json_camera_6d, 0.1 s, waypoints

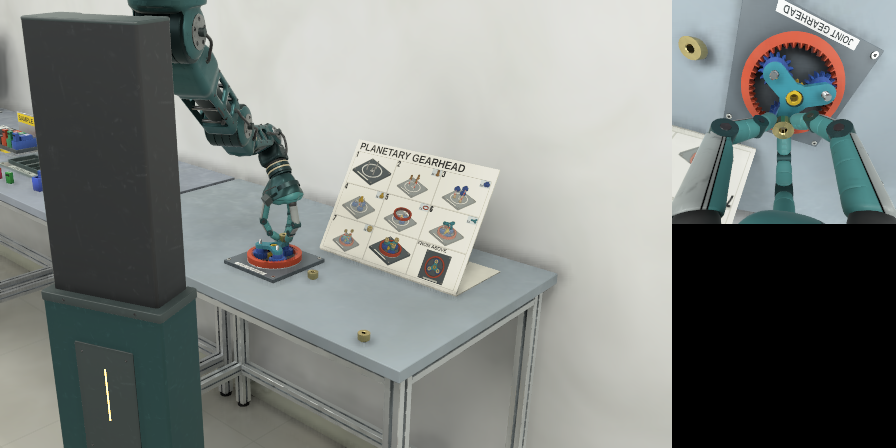R -130 27 1923, 0 94 34, -63 -27 73, 19, tips 0 -18 152, 15 8 151, -16 9 151. Base. Camera 745, 1 -94 -34
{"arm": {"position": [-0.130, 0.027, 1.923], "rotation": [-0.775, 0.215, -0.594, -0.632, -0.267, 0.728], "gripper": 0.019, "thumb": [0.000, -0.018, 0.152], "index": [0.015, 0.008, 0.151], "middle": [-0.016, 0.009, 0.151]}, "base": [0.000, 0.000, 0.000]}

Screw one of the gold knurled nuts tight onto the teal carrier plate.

{"arm": {"position": [-0.130, 0.027, 1.923], "rotation": [-0.774, 0.210, -0.597, -0.633, -0.264, 0.728], "gripper": 0.005, "thumb": [0.000, -0.011, 0.149], "index": [0.007, 0.003, 0.147], "middle": [-0.007, 0.004, 0.147]}, "base": [0.000, 0.000, 0.000]}
